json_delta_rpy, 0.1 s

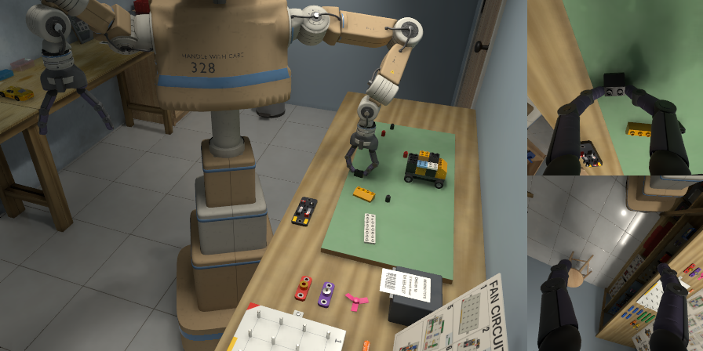R 403 -369 403, 0 0 -100, 0 100 0, 126, tips 0 -74 146, 0 74 147. L 172 440 44, 0 0 -100, 61 79 0, 29, tips 0 22 146, 0 -23 147. Base. Camera 1369 -84 892, -81 13 -57, 16 99 0

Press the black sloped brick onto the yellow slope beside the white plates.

{"left": {"grip": 0.08, "thumb": {"thumb_x": 0.0, "thumb_y": -11.0, "thumb_z": -5.9}, "index": {"index_x": 0.0, "index_y": 15.0, "index_z": -9.9}}}
